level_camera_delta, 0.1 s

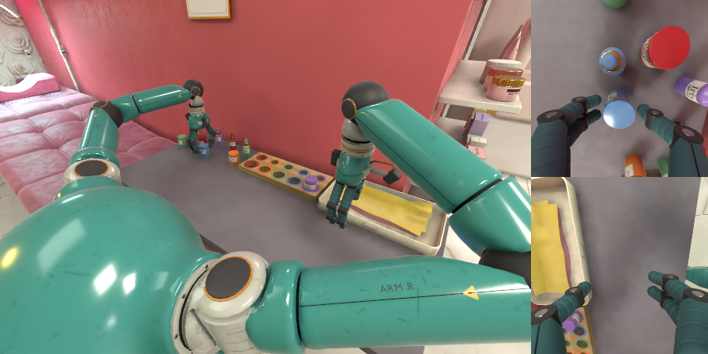R 174 360 417, 6 100 7, -61 9 -78, 79, tips 0 -49 146, 12 47 146, -12 47 147. L -268 460 929, 0 100 0, 68 0 73, 50, tips 0 34 146, 12 -33 147, -12 -33 147. Base. Camera 503, -1 55 83, 100 2 0

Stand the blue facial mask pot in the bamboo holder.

Rt500500500i500500500m500500500 L500500500500500500490t500495500i500505500m500506500 B500500500
